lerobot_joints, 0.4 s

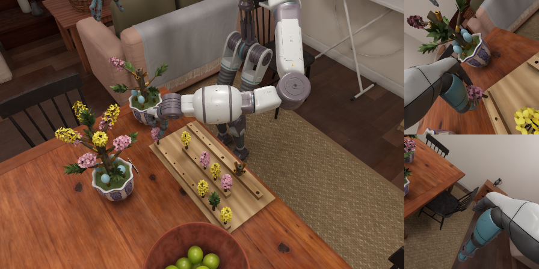R joints -23 67 43 129 65 -73 24, 469 -504 1114, 0 0 -100, 100 0 0, 119, tips 21 -14 152, 30 130 154, 6 130 155. L joints 60 47 -64 94 89 -55 -66, 673 152 881, 25 -2 -97, 7 100 0, 23, tips 21 -27 153, 23 -86 155, 8 -54 85. Torso joints 550. Base. Camera 1083 948 1866, -42 -50 -76, -75 66 -1
{"right_j1.pos": -23.2, "right_j2.pos": 67.3, "right_j3.pos": 43.3, "right_j4.pos": 129.5, "right_j5.pos": 65.0, "right_j6.pos": -72.9, "right_j7.pos": 23.5, "right_grip.pos": 100, "right_thumb_x.pos": 21.3, "right_thumb_y.pos": -13.6, "right_thumb_z.pos": 151.9, "right_index_x.pos": 30.0, "right_index_y.pos": 129.6, "right_index_z.pos": 153.6, "right_middle_x.pos": 5.7, "right_middle_y.pos": 130.3, "right_middle_z.pos": 154.5, "left_j1.pos": 60.1, "left_j2.pos": 46.7, "left_j3.pos": -63.6, "left_j4.pos": 93.7, "left_j5.pos": 88.9, "left_j6.pos": -55.0, "left_j7.pos": -66.5, "left_grip.pos": 19, "left_thumb_x.pos": 21.4, "left_thumb_y.pos": -26.6, "left_thumb_z.pos": 152.6, "left_index_x.pos": 22.7, "left_index_y.pos": -86.2, "left_index_z.pos": 154.6, "left_middle_x.pos": 8.5, "left_middle_y.pos": -53.5, "left_middle_z.pos": 85.1, "t1.pos": 550.2, "forward.pos": 0.0, "left.pos": 0.0, "turn_left.pos": 0.0}

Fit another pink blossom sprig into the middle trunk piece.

{"right_j1.pos": -23.2, "right_j2.pos": 67.3, "right_j3.pos": 43.3, "right_j4.pos": 129.4, "right_j5.pos": 65.0, "right_j6.pos": -72.9, "right_j7.pos": 23.5, "right_grip.pos": 100, "right_thumb_x.pos": 21.2, "right_thumb_y.pos": -13.5, "right_thumb_z.pos": 151.9, "right_index_x.pos": 30.0, "right_index_y.pos": 129.5, "right_index_z.pos": 153.6, "right_middle_x.pos": 5.7, "right_middle_y.pos": 130.2, "right_middle_z.pos": 154.5, "left_j1.pos": 63.5, "left_j2.pos": 47.2, "left_j3.pos": -62.6, "left_j4.pos": 95.0, "left_j5.pos": 92.6, "left_j6.pos": -58.6, "left_j7.pos": -62.5, "left_grip.pos": 7, "left_thumb_x.pos": 22.2, "left_thumb_y.pos": -30.9, "left_thumb_z.pos": 152.1, "left_index_x.pos": 22.8, "left_index_y.pos": -82.6, "left_index_z.pos": 154.1, "left_middle_x.pos": 8.4, "left_middle_y.pos": -54.6, "left_middle_z.pos": 83.9, "t1.pos": 550.1, "forward.pos": 0.0, "left.pos": -0.1, "turn_left.pos": 0.0}
